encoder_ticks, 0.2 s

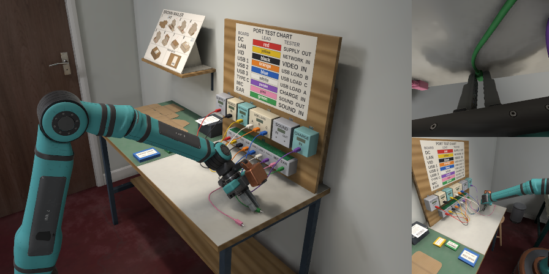R joints 12 13 109 -58 50 101, 751 -303 18, 17 -71 -68, 97 23 0, 11. Base. Camera -30 -951 781, 58 68 -44, 76 -65 -1
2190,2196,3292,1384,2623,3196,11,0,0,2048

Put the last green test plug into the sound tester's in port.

2190,2196,3292,1384,2623,3196,0,0,0,2048
